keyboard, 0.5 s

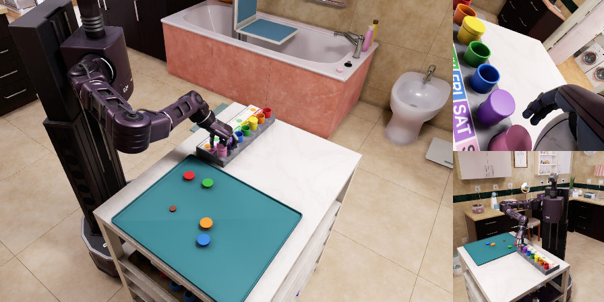R 0 746 852, 2 100 -2, 100 -2 -5, 57, tips 13 1 105, 20 71 106, 6 72 106, -9 34 49, -18 34 45. Base. Camera 823, 1 67 74, 100 -1 0

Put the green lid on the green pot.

> a23 r23 s57 e2 x1 thumb 0 3 0 ring 0 0 3 little 0 -1 3
